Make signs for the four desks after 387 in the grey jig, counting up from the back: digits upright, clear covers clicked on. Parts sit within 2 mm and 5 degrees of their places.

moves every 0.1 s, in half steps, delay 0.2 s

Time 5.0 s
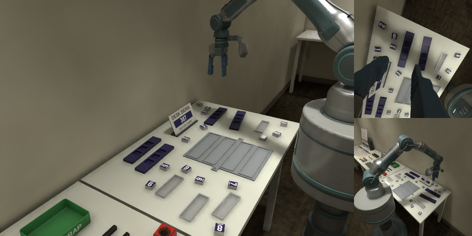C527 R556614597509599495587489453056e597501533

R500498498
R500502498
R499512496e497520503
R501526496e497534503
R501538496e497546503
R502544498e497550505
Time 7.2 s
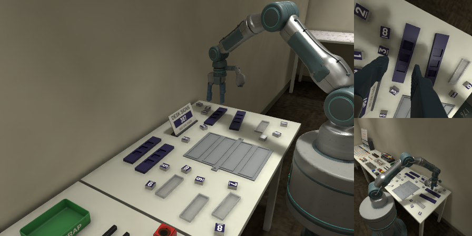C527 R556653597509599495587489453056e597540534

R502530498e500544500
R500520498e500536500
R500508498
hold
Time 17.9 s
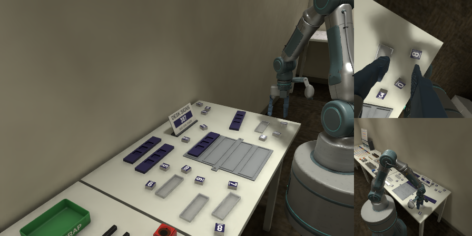C527 R634659570512599494592487463054e636521517

R509522504
R504512499
R502504498
R500500498502500500500
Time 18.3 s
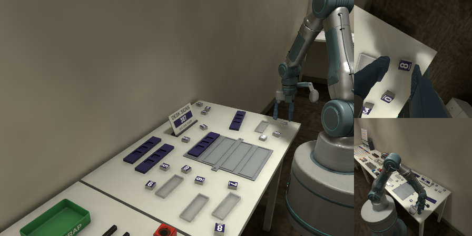C527 R639666573513599494592486464054e637524522

hold
hold
R502496498
hold
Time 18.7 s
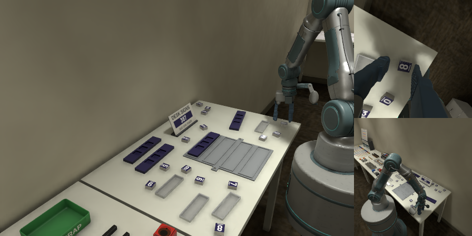C527 R639666573513599495592486464054e637524522

hold
R499496496
hold
hold
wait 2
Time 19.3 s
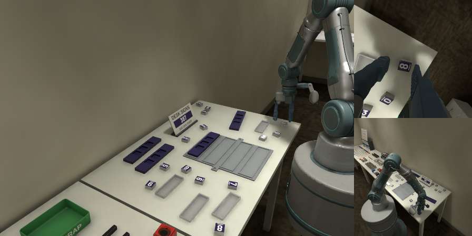C527 R639666573513599495592486464054e637524522

R502498498
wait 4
R500498498
hold
hold
R497510497500500500486
R497520497
R499524496
R502518498
R501510496
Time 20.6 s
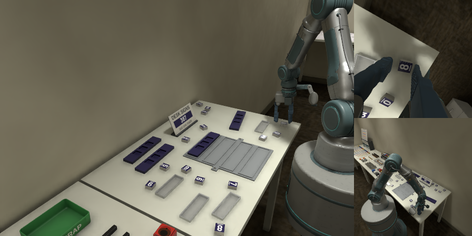C527 R638669573513599495592486464040e636526524

R500504498
hold
hold
hold
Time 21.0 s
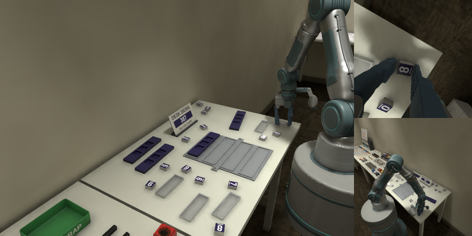C527 R638671572513599495592486464040e636527526

R500496498500500500483
R498496498
hold
R498498498
hold
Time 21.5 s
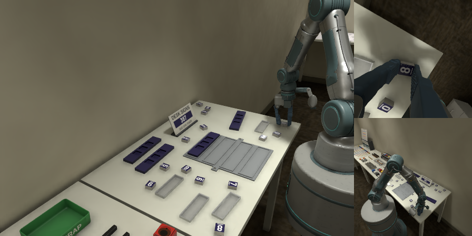C527 R638671573513599495592486464031e636527526

hold
R500498498500500500490
hold
R500496498
R502488498
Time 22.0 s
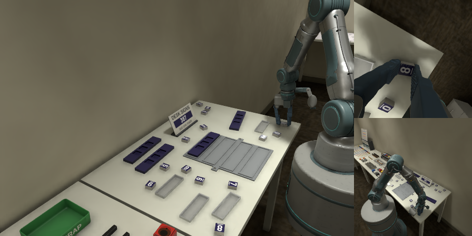C527 R638671573513599495592486464030e636527526

R500476498
R490456494
R477440489500502502500
R444434475500504502500
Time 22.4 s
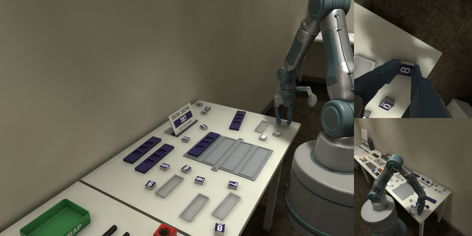C527 R637668573513599495592486464030e636525522

R412440462498504502500
R387458453498506502500
R378476449497506505500
R374486446497506505500
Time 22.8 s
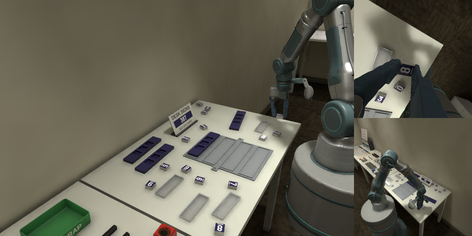C527 R624656567512599495591486461030e631519511

R372490446497508507500
R372494446497508507500
R372496448497508507500
R372500448499506506500
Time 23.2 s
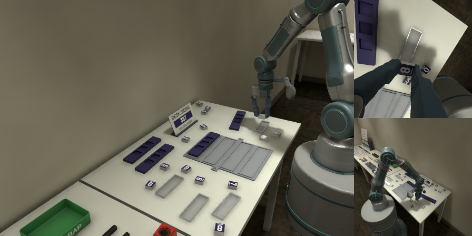C527 R598653557510599493589488457030e621518505

R372502446499506506500
R372506446497508507500
R372510448497508505500
R374518449497506505500
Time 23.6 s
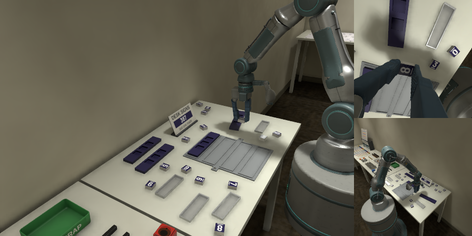C527 R571654546507599492588490453030e610521503

R381524450499506506500
R401530460499506506500
R426534469
R457534483499502504500
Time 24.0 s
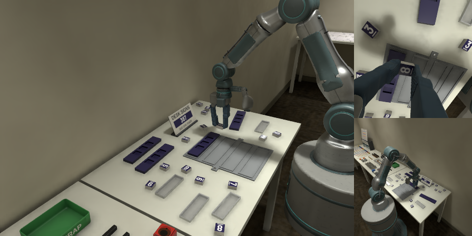C527 R546658536504600491585492449030e596527501

R480530492
R496520499
R500512500
R502504500500502500500
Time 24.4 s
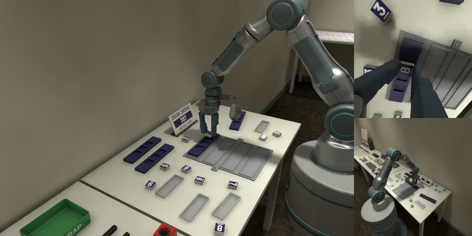C527 R538664533502600491585493448030e591531503

hold
hold
hold
hold
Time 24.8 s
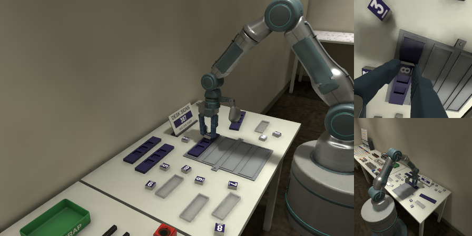C527 R538666533502600491584493447030e590531503

hold
R502498502
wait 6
R504502499
R503506497498500498500
R503508497
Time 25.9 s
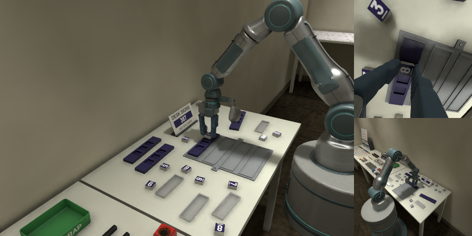C527 R538666533502600491584493447030e590531503

R504504499
R506500501
R506498501
R506498501
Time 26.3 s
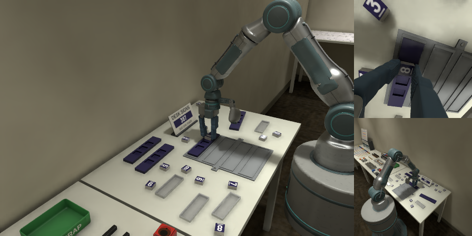C527 R539667533503599489584492447030e589532504

R504500501502500498500
R504500501502500491500
R502502502503500487500
R500504500504500489500
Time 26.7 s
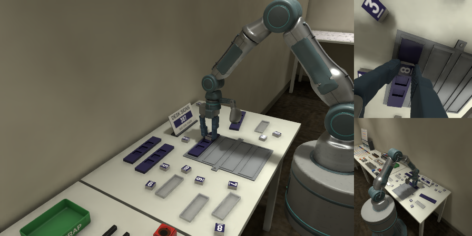C527 R539668533504599490584491447030e589533504

R500504500502500491500
R500500500501500494500
hold
hold
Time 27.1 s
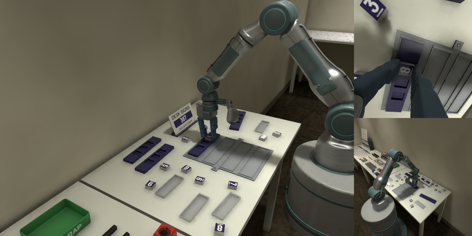C527 R539668533512599492583486447030e586535504

hold
R502500498500500500510
hold
hold
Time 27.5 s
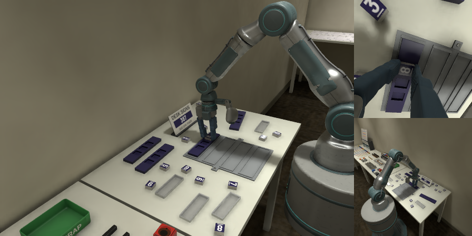C527 R539668533512599492583485447030e586535504

hold
hold
hold
hold
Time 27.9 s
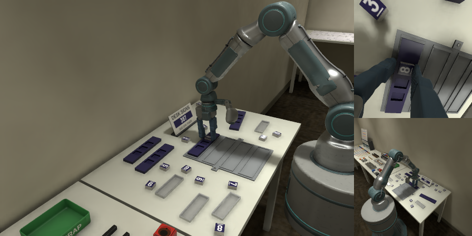C527 R539669533513599492583485447040e585535504

hold
R504486499
R504472501
R503454516500508500500
R502446536500518500500
R502448575500536500500
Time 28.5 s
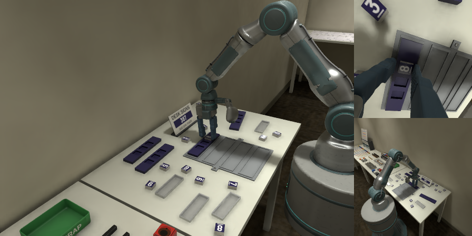C527 R539665533513599492583485447040e588533503

R501456610500552500500
R500472633500564500500
R501484639502568500500
R502492643502568500500
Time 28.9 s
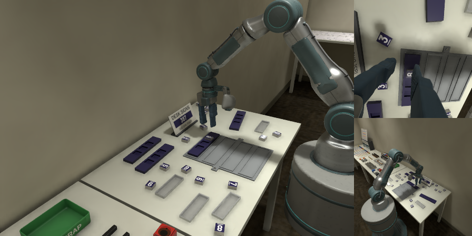C527 R539655551510599488564485425040e592535512

R502494643502568502500
R500500643502568502500
R500504643504568499500
R500514641502568500500
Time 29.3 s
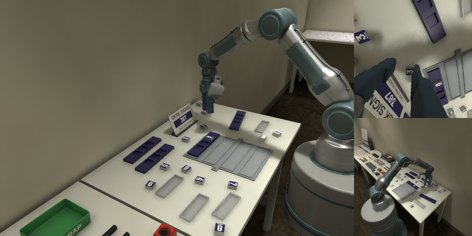C527 R539654580503599485521485403040e592547529

R500522633502564500500
R501532610504554501500
R499538582504540501500
R498538549502524502500
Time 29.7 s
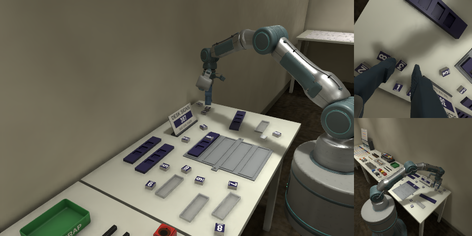C527 R540657609497599485474485405040e593567544

R497532525502512500500
R499520506
R500510498502502502500
hold
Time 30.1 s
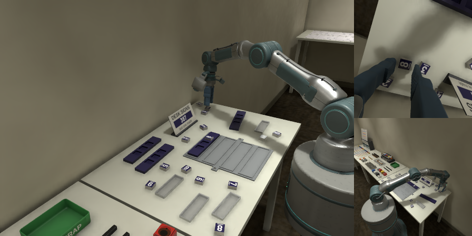C527 R540665619495599487459486410040e592578549

R500500498
hold
hold
hold
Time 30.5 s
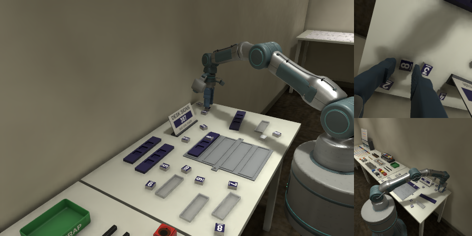C527 R540666619494599487459486410040e592577549

hold
R501496496
R501496494
hold
hold
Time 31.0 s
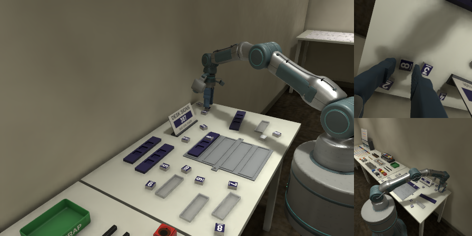C527 R540666619494599487459486410040e592577549

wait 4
R503506495
R503516495
R503520495
R502516498
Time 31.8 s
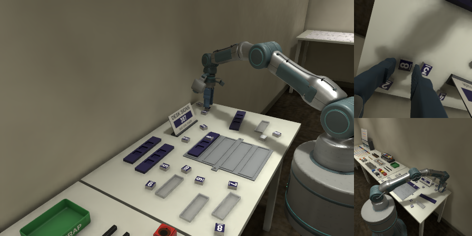C527 R540667619494599487459486410040e592577549

R501508496
R501504496
hold
hold
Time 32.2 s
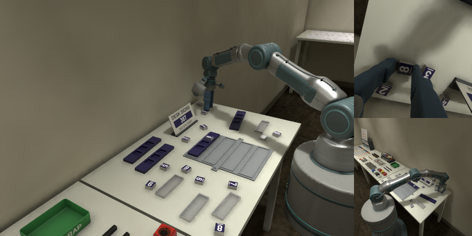C527 R540671618494599487459486410040e592578549

hold
R502496500500500500483
hold
R502496500
R502496500
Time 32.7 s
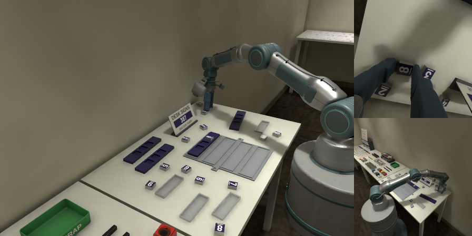C527 R540671619494599487459486410034e592579550

hold
hold
R499496496502500500490
hold
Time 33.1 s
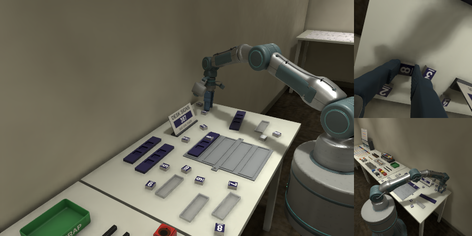C527 R540671619494599487459486410030e592579550

hold
R502498498
hold
hold
hold
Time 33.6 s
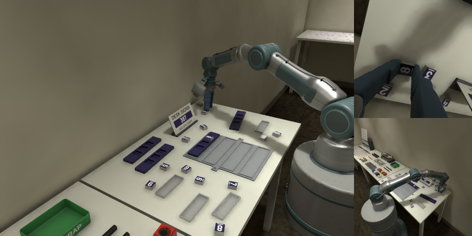C527 R540671619494599488459486410030e592579550

R502486498
R501472496
R501452485500496500500
R499438467500488500500
R495432431502472500500
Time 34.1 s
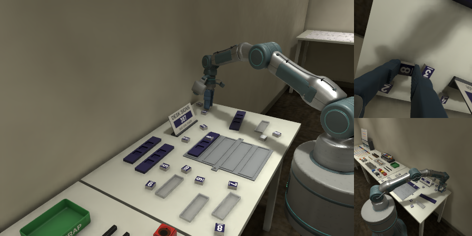C527 R540666618494599488459486410030e593575548

R492440395502456502500
R490458369502446502500
R491474363502442502500
R490486359502440502500
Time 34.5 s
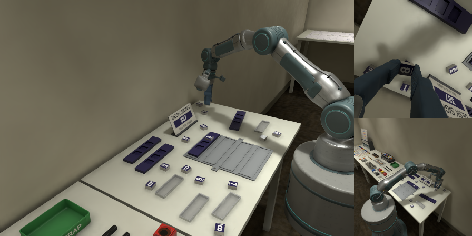C527 R538655600496599489486488402030e593554536

R490492359500440502500
R491496357500440502500
R489498357498440502500
R489500357499440504500
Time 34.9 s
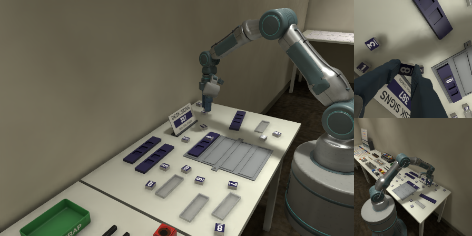C527 R536654571500599490529490405030e593539519

R490506359499440504500
R491514363499442504500
R490520369498444502500
R493528391498454502500
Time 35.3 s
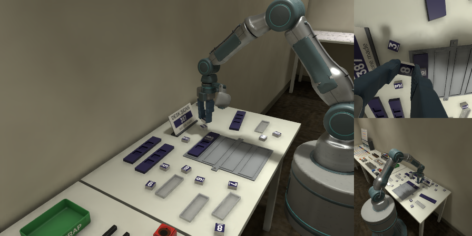C527 R534655542501600491567492426030e592530504

R494532417498466502500
R498534451497480503500
R499530478498490502500
R501520494
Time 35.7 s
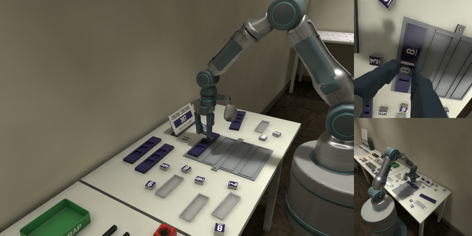C527 R532662524503600491584493446030e589530497

R502510498
R502502500500500500500
hold
hold
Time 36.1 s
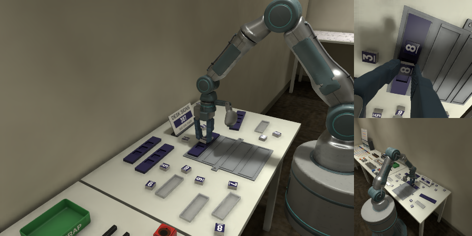C527 R532665523502600491585493447030e588531498

hold
hold
R503500503
hold
R502498502
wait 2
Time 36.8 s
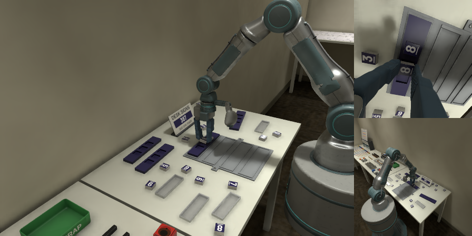C527 R532665523502600491585493447030e587531498

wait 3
R502504500498500498500
R502508502497500497500
R502508502
R502502502
R504500501
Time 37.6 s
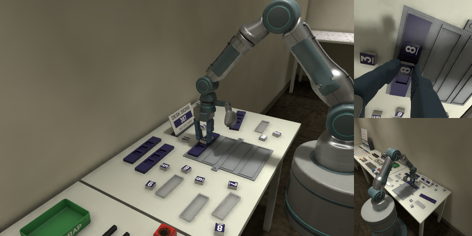C527 R532667524504599489585491447030e586532499

R506500501
R506500501
R506498501502500498500
R504500501502500491500
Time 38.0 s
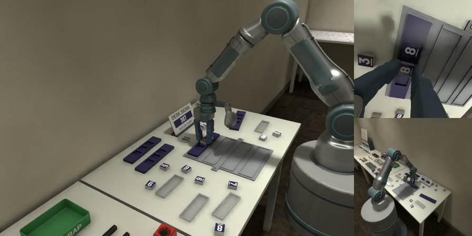C527 R533668524504599490585491447030e586532499

R502502500503500487500
R500504500503500487500
R500502500502500491500
R500500500501500496500
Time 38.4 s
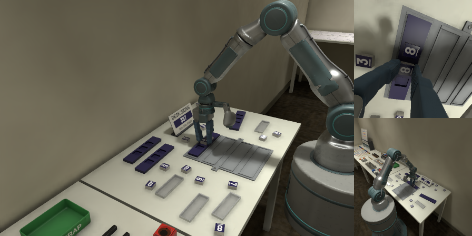C527 R533668524510599491584487447030e583535499

hold
hold
R500500500500500500510
hold
R502500498
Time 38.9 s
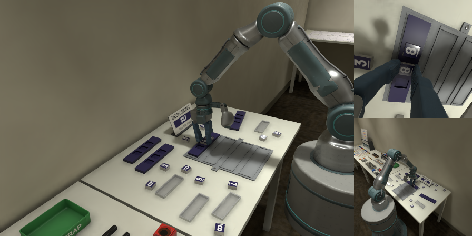C527 R533668524513599492583485447030e582535499

hold
hold
hold
hold
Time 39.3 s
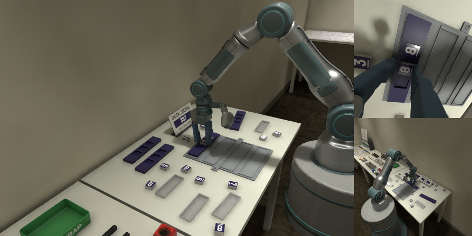C527 R533669523513599492583485447040e582535499

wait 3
R504486499
R502472500
R491454506
R474444514502498500500
R447452528504494499500
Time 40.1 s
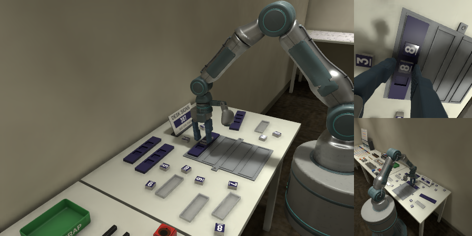C527 R532664524513599492584485447040e584533498

R425472539505492497500
R421506542505494497500
R434530535506494499500
R461538519
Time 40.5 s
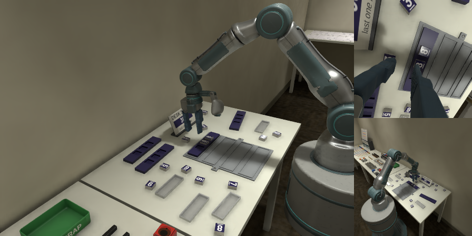C527 R518658531515599496585485450040e578539499

R481532508
R497520503
R500512502
hold
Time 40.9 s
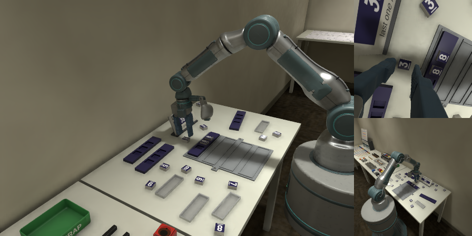C527 R513665534515599498586485451040e573546502

R502500500
hold
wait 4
R502508500
R502518502
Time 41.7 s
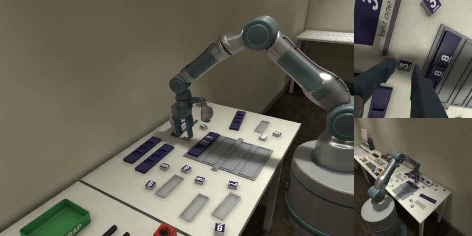C527 R513666534515599498586486451040e572546502

R502522502
R502516500
R502508500
R502502500
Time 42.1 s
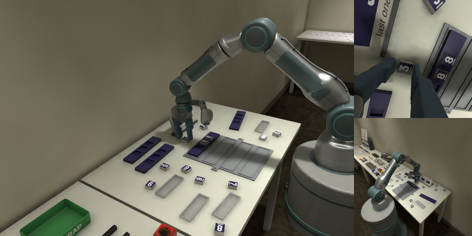C527 R513670534515599498586486451040e571548502

hold
R502498500
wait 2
R502498500500500500483
R500498500
hold
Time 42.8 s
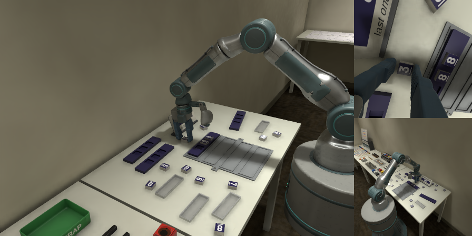C527 R513671534515599498586486451040e571548503

R500498502
hold
hold
hold
